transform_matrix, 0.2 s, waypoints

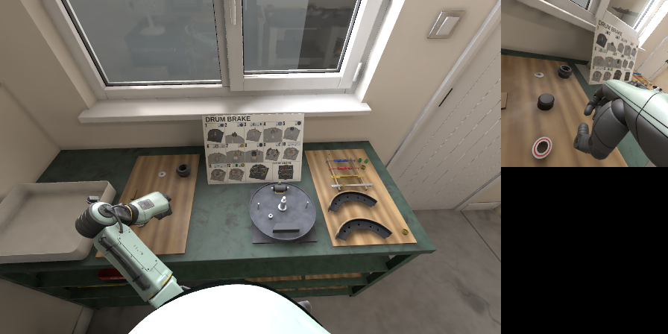R 585 211 76, 20 9 -98, 54 -84 4, 9, tips 22 36 128, 24 76 130, 8 52 89, -13 48 79. Base. Head -14 48. Camera 106 -20 778, 65 -16 -74, -25 -97 0
matrix: 0.815 0.543 0.200 0.585 0.538 -0.839 0.085 0.211 0.214 0.038 -0.976 0.076; gripper: 0.009; thumb: 0.022 0.036 0.128; index: 0.024 0.076 0.130; middle: 0.008 0.052 0.089; ring: -0.013 0.048 0.079
base: 0.000 0.000 0.000
head: -0.248 0.834

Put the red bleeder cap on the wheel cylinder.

matrix: 0.769 0.631 0.101 0.585 0.629 -0.775 0.060 0.272 0.116 0.018 -0.993 0.059; gripper: 0.011; thumb: 0.022 0.035 0.129; index: 0.023 0.079 0.131; middle: 0.008 0.052 0.090; ring: -0.013 0.048 0.080
